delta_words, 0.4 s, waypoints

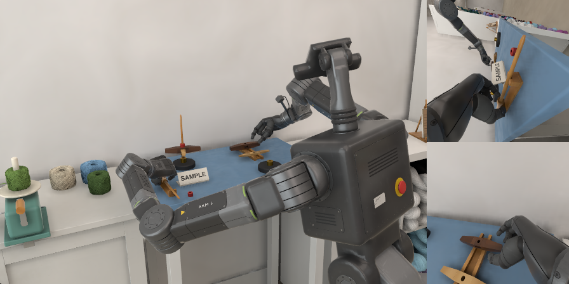R 161 591 1756, -64 71 -28, -40 0 92, 29, tips 15 16 124, 15 77 125, 6 43 75, -10 40 66, -22 39 59. L -192 612 1400, -12 69 72, -89 24 -39, 14, tips 15 -26 124, 15 -67 125, 6 -43 74, -10 -40 66, -22 -39 60. Base. Camera 638, -1 32 95, 100 4 0

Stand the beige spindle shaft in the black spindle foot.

R right 0 close 1t500500500m500500500r500500500l500500500 L up 1 near 1 tipaway 0 close 6t500495500i499503500m500500500r499500500l500500500 B500500500
